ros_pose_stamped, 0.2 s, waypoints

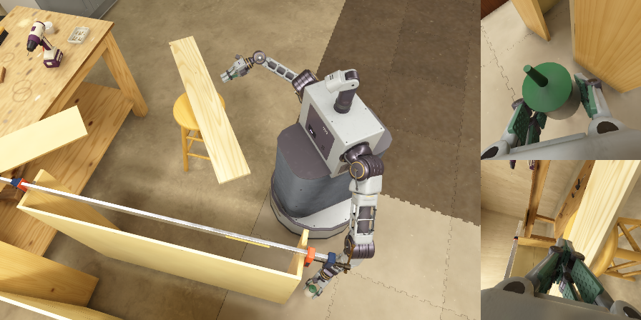R 339 -642 773, 94 -4 -33, -33 1 -94, 0. L 315 533 139, 59 23 -77, 36 -93 0, 58. Camera 688 647 2119, -14 -48 -87, -92 38 -5
right_pose: {position: {x: 0.3393, y: -0.6421, z: 0.7728}, orientation: {x: -0.566, y: 0.588, z: -0.418, w: 0.399}}
right_gripper: {position: 0.0000}
left_pose: {position: {x: 0.3147, y: 0.5329, z: 0.1393}, orientation: {x: -0.925, y: -0.174, z: -0.331, w: 0.060}}
left_gripper: {position: 0.0583}

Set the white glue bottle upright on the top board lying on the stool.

right_pose: {position: {x: 0.3387, y: -0.6426, z: 0.7976}, orientation: {x: -0.566, y: 0.588, z: -0.418, w: 0.399}}
left_pose: {position: {x: 0.3153, y: 0.5338, z: 0.1651}, orientation: {x: -0.925, y: -0.175, z: -0.332, w: 0.060}}
left_gripper: {position: 0.0523}
